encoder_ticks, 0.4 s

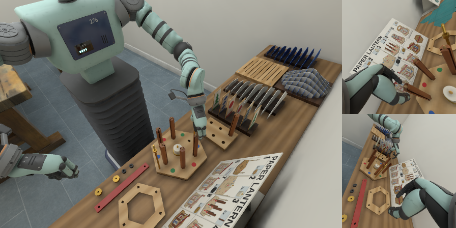R joints 68 92 -72 107 128 -51 -15, 460 -319 291, 0 0 -100, 64 77 0, 16, tips 13 20 104, 13 60 105, 5 36 62. L joints 49 25 -36 84 60 -81 40, 570 70 175, 1 0 -100, -87 49 -1, 16, tips 13 -19 105, 13 -59 106, 6 -37 62. Torso joints 329. Base. Camera 785 -234 689, -51 44 -74, 70 71 -7
2819,3091,1233,3264,3500,1473,1873,16,13,20,104,13,60,105,5,36,62,2605,2331,1634,2999,2735,1121,2501,16,13,-19,105,13,-59,106,6,-37,62,329,0,0,2048

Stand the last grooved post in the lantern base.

2819,3091,1233,3263,3500,1473,1873,16,13,19,105,13,60,106,5,36,62,2615,2423,1690,2926,2941,1160,2199,17,13,-18,105,13,-60,106,6,-37,62,329,0,0,2048
